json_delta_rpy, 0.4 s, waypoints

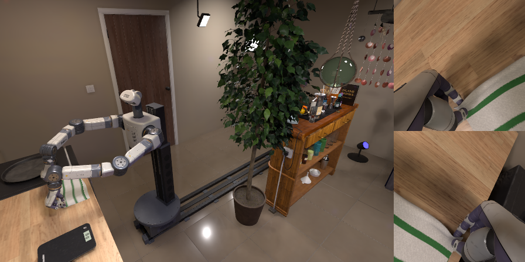R 666 -96 933, -38 8 -92, 90 -19 -39, 0, tips 14 40 123, 17 55 124, 7 45 63, -10 43 56, -22 41 51. L 714 175 933, -38 8 -92, -90 18 39, 0, tips 15 -39 123, 17 -54 124, 7 -45 63, -10 -43 56, -22 -42 51. Base. Camera 833 1317 1801, -66 -61 -44, -67 75 -2

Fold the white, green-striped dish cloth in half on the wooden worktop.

{"right": {"position": {"x": -0.1, "y": 0.0, "z": 0.2}, "grip": 0.13, "thumb": {"thumb_x": 1.2, "thumb_y": -12.6, "thumb_z": 0.8}, "index": {"index_x": -1.9, "index_y": 11.1, "index_z": 0.9}, "middle": {"middle_x": 0.0, "middle_y": -1.4, "middle_z": 7.6}, "ring": {"ring_x": 0.6, "ring_y": -2.3, "ring_z": 6.0}, "little": {"little_x": 1.1, "little_y": -2.2, "little_z": 6.1}}, "left": {"position": {"x": -0.1, "y": 0.1, "z": 0.0}, "grip": 0.13, "thumb": {"thumb_x": 0.1, "thumb_y": 12.2, "thumb_z": 1.9}, "index": {"index_x": -1.7, "index_y": -11.4, "index_z": 2.0}, "middle": {"middle_x": 0.0, "middle_y": 1.0, "middle_z": 7.0}, "ring": {"ring_x": 0.1, "ring_y": 2.5, "ring_z": 6.5}, "little": {"little_x": 0.1, "little_y": 2.2, "little_z": 6.1}}, "base": {"forward": -0.2, "left": 0.0, "turn_left": 0.0}}
